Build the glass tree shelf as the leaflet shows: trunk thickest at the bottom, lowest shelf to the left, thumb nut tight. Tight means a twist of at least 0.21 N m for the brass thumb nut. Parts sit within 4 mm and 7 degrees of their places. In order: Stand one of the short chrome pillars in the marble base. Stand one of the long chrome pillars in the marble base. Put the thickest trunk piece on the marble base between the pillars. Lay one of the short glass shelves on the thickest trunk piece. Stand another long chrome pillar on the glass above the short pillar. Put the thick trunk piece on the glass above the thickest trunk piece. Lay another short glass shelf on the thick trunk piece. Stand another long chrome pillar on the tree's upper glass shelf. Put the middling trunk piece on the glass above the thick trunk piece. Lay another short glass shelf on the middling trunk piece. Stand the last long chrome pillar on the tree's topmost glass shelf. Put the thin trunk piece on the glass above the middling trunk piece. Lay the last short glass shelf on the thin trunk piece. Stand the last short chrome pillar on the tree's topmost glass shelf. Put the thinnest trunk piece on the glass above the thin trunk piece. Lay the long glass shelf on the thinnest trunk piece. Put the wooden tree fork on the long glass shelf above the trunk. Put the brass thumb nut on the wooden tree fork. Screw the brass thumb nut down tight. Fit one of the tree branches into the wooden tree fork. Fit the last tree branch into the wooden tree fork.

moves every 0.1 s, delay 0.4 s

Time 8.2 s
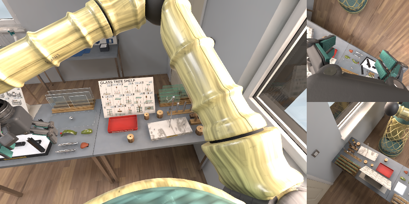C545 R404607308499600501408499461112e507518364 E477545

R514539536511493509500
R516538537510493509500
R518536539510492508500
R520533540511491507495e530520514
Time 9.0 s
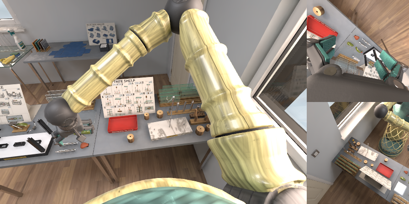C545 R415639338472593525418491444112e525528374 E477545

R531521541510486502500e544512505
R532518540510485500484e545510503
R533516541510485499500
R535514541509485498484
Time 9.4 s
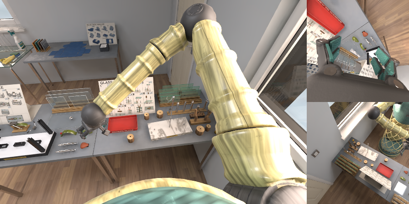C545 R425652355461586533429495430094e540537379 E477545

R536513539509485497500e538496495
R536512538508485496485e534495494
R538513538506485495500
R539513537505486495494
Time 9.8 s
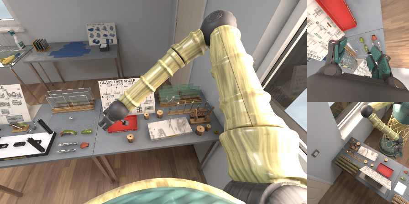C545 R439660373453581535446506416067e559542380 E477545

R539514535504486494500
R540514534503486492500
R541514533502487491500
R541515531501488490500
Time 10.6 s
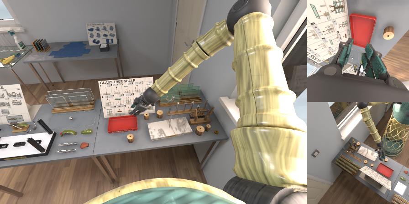C545 R472672405451583526490525404036e574529374 E477545

R546515527497490486500e446496499
R545515527497489486500
R545516527498489485500
R545517528498490485500
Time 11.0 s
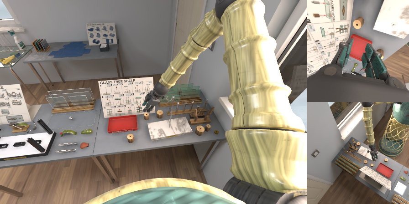C545 R492679417461590516512522403036e559520372 E477545

R544517526497490486500e466522506
R541516524498490487500e471524506
R534517521498492489500
R526519516499494491500
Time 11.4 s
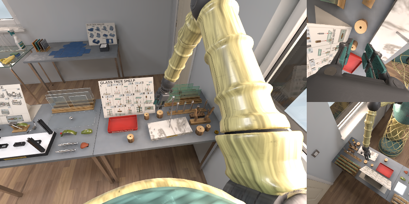C545 R512685429477597507531514406036e541521373 E477545

R516520510500496494500
R507518504500498497500
R502513501
R500507499
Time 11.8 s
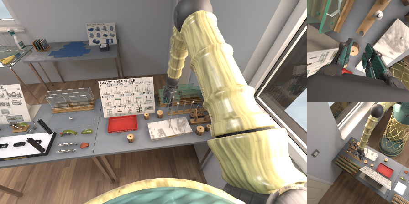C545 R529692440494600501546504411036e531531376 E477545

R500502499
hold
R499500500
R499500500
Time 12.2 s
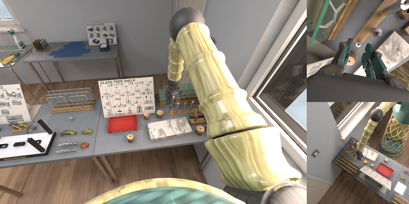C545 R534699442499600500550500413036e529539378 E477545

hold
hold
hold
R499499499
hold
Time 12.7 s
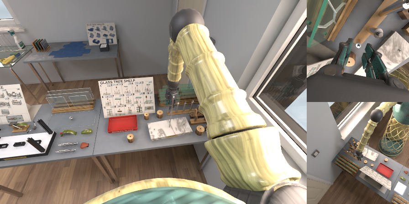C545 R534700442500600500550500413036e529540378 E477545

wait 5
R501511500
R501523499
R501531499e497528507
R500529500e496525505
R500522500500500499500e499520504
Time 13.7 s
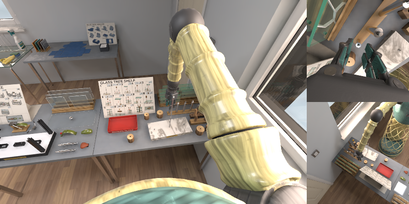C545 R534700442500600500550500413036e529540378 E477545

R500512499e502512503
R500504499e499505501
R500501499
hold
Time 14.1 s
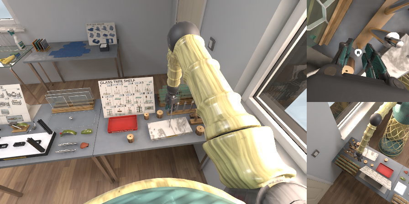C545 R534713442500600500550500413036e528549380 E477545

R499500499500500500464
hold
hold
hold
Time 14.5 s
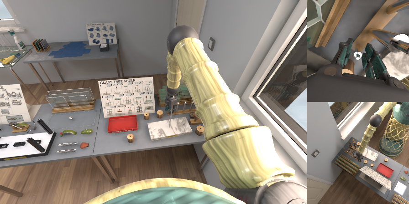C545 R535715442500600500550500413036e528553381 E477545

hold
hold
hold
R500499500
hold
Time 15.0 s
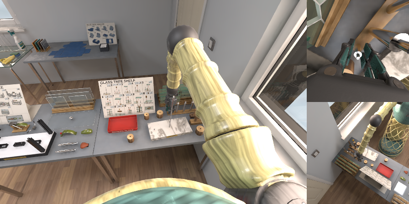C545 R534715442500600500550500413018e528553381 E477545

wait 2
R500487500
R498473499500502500500
R492463496499510500500
R486463491498518499500
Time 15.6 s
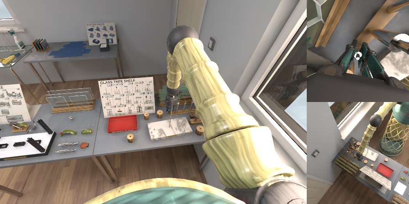C545 R535715442500600500550500413013e528553381 E477545

R481471489498525498500
R478481487498528497500e456488485
R477487486498529497500e453494484
R474488484498529497500
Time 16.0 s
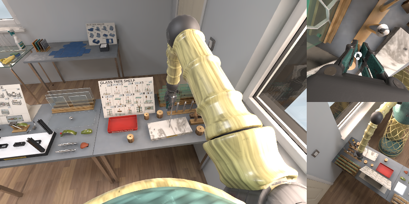C545 R532704441500600499541499409013e526544379 E477545

R471491481498530497500
R468493479499530497500
R466495476499529498500
R467496474500529498500e458499477
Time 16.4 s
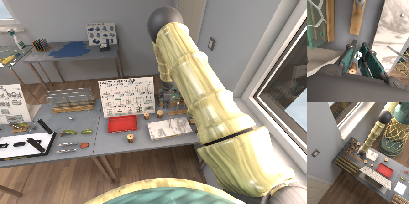C545 R523695435503600496501496400013e510537373 E477545

R473498472500529498500
R479499471501529499500
R488499470502529500500e488488487
R495500469502529500500e500484493
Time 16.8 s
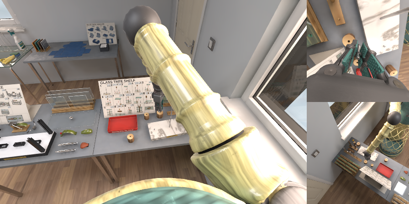C545 R510693426504600494457496410013e493535365 E477545

R501501468502528501500e504484496
R504501470503526501500e504485496
R505501474503522501500
R504502478502518500500
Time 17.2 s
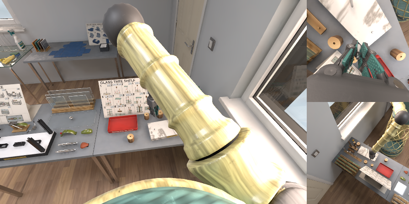C545 R502692413503600495423499436013e481533357 E477545

R503506485501513500500
R501511490501507500500
R500509495500503500500
R499506498
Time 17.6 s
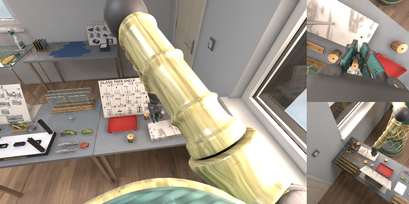C545 R503693402500600499405500468013e483526356 E477545

hold
hold
R500499500
hold
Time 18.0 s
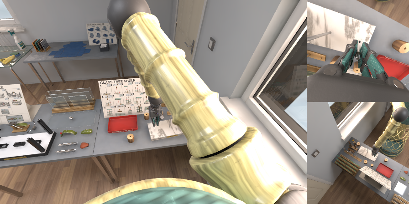C545 R504697398500600499402500478013e485527357 E477545

hold
hold
hold
hold
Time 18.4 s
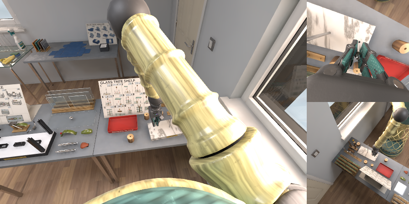C545 R504697398500600499403500478013e485527357 E477545

R498510498
R497520497501500500500
R497523497e506517511
R498519498e504515509
R499513498e504511507
R500508499e504507505
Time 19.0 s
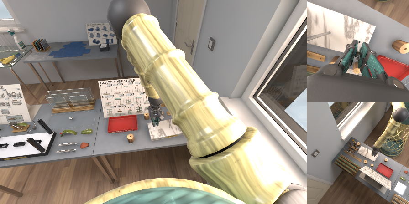C545 R503699398500600499403500478013e485528358 E477545

R500506500e504505504
R499506500e502505503
R499504500e501504502
Re500503501
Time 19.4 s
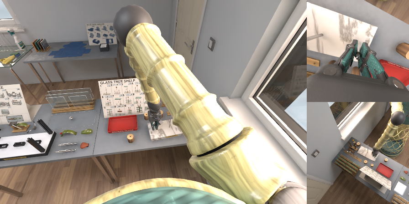C545 R502707396500600500403500478013e487535361 E477545

hold
hold
R500500500500500500522
hold
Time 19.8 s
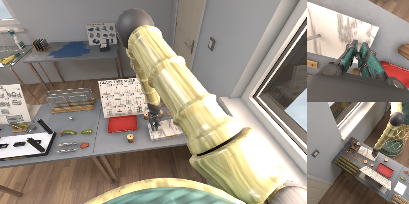C545 R502710396500600500403500478013e487537362 E477545

hold
hold
R500497499
R500485499
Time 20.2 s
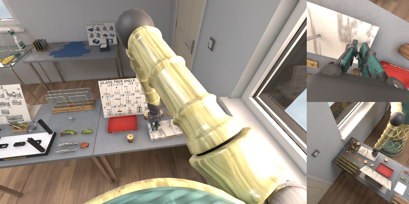C545 R502710397500600500403500478013e487537363 E477545

R500470501
R501457505e486470478
R503453511499500500500
R506462528497501499500e487487485
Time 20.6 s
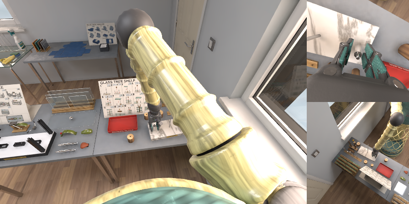C545 R502709396500600500403500478035e487536362 E477545

R512477543495502498500e493506498
R521487550495503496500
R528490548497503493500
R534491543499503492500
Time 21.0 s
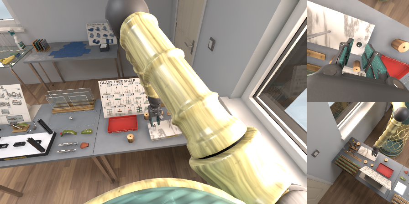C545 R503693399500600500403500478035e483525355 E477545

R539491538500503492500e501524511
R544493535501503495500e514517516
R546496533502502499500e529507521
R548497529504502504500e544497524
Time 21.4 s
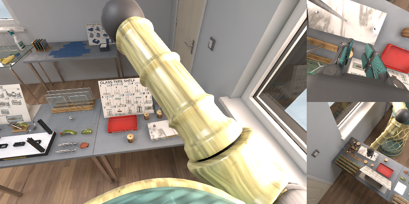C545 R511685418505600494402504481035e480530355 E477545

R546496524505501507500
R540499520504500507500
R532504516503500506500
R520511510502501504500
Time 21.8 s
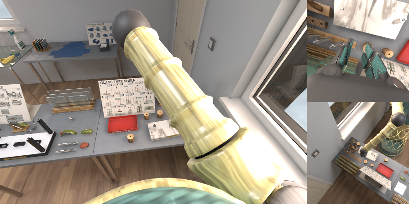C545 R529682434512599493402511485035e487537362 E477545

R510514505502500502500
R503511501501500501500
R500506500
hold
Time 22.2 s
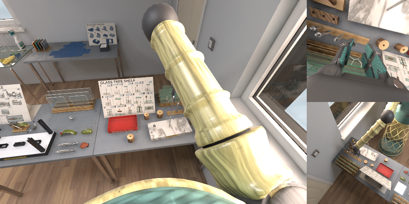C545 R546682443502600498401502486035e508535372 E477545

hold
hold
hold
hold
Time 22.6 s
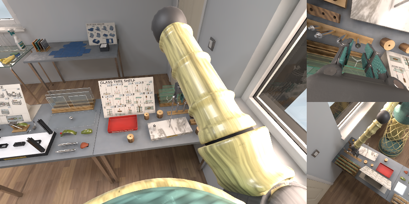C545 R549687444500600500401500487035e514538374 E477545

hold
R500511500e499510503
R500524500e501519506
R500531499e502523507
R500529500e504522507
R500521500e504516505
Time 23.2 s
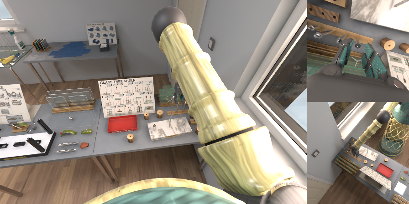C545 R549688444500600500401500487035e514538374 E477545

R500513499501500500500e503510503
hold
hold
R500499500
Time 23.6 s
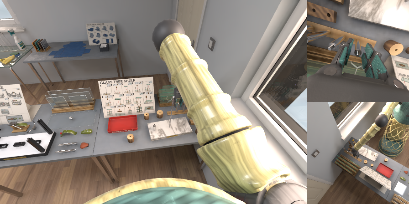C545 R549700444500600499401500487035e514547377 E477545

R500500500500500500465
hold
hold
hold
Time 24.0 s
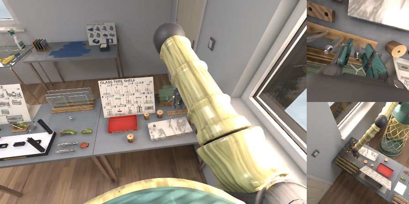C545 R549702444500600500401500487035e515549378 E477545

hold
hold
hold
hold
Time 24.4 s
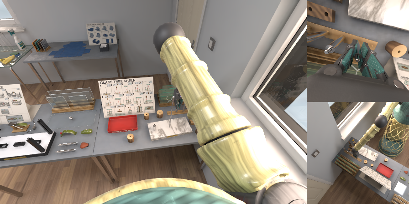C545 R549702444500600500401500487014e515550378 E477545

R500486499
R500472497500501500500
R501461487500505501500
R503461474500509501500e495459486
R506468463500513501500e496460485
R510479455499515501500e499466487
R514490454498516500500e503476491
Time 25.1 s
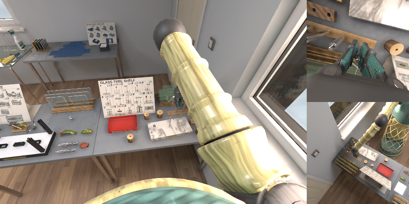C545 R549697444500600500401500487013e515545376 E477545

R516496456497515499500e503484494
R514498461498513499500e503486494
R511497468500511499500e505486495
R506500478500508499500e506492498
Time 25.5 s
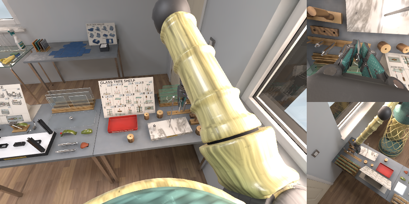C545 R552684430498600501400498505013e515528371 E477545

R504506486500505499500e506499501
R502508493
R500506497
hold
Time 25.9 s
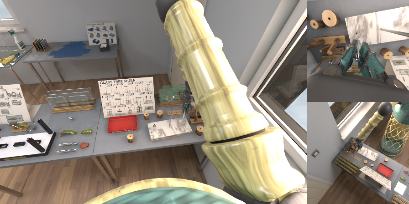C545 R558682413499600500403499525013e517520368 E477545

hold
hold
R500500500
hold
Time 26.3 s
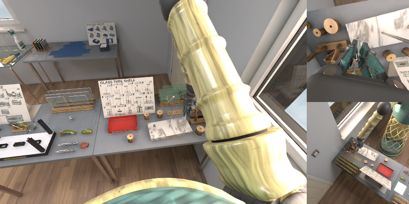C545 R559685409500600500404500529013e519520368 E477545

hold
hold
hold
hold
